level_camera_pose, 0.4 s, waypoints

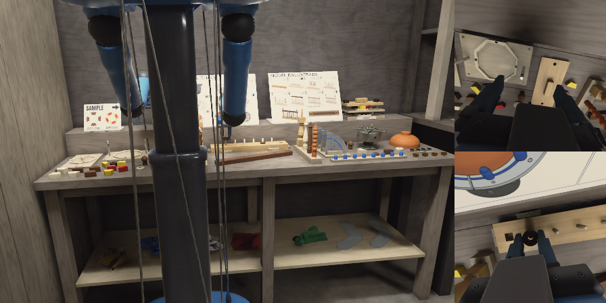R -18 396 1679, -3 95 31, 99 0 10, 28. L -425 292 1625, 0 100 0, 100 0 9, 94. Base. Camera 478, -1 27 96, 100 3 0
R495599670497595531599500510028 L394573656500600500600500509094 B500500500

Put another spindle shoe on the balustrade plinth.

R495602670497595531599500510000
